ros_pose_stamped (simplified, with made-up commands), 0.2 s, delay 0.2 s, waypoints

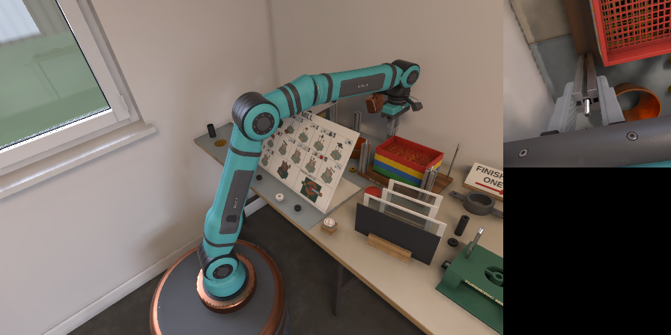R 850 -124 132, 0 0 -100, -100 -9 0, 24. Base. Camera -32 -697 754, 33 73 -60, 85 -51 -15
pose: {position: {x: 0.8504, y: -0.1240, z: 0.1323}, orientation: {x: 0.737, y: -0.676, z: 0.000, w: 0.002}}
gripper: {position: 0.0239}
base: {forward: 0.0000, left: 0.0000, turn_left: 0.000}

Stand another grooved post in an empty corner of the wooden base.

pose: {position: {x: 0.8502, y: -0.1239, z: 0.1317}, orientation: {x: 0.737, y: -0.676, z: -0.001, w: 0.002}}
gripper: {position: 0.0179}
base: {forward: 0.0000, left: 0.0003, turn_left: 0.000}
